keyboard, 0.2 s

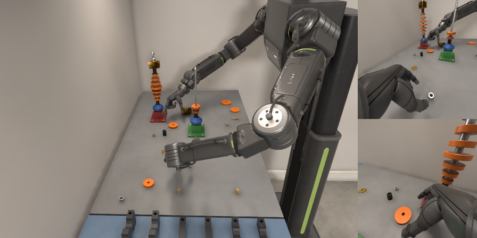R -52 599 1135, -1 82 -57, -100 1 3, 51, tips 12 -4 105, 12 82 106, 6 36 62, -8 34 55, -18 33 50. L -10 608 759, 42 82 38, 66 0 -75, 26, tips 13 -12 104, 13 -66 106, 5 -37 63, -8 -34 56, -18 -33 50. Base. Camera 663, -2 49 87, 100 4 0

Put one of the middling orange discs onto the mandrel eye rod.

R> a1 f1 s1 L> x1
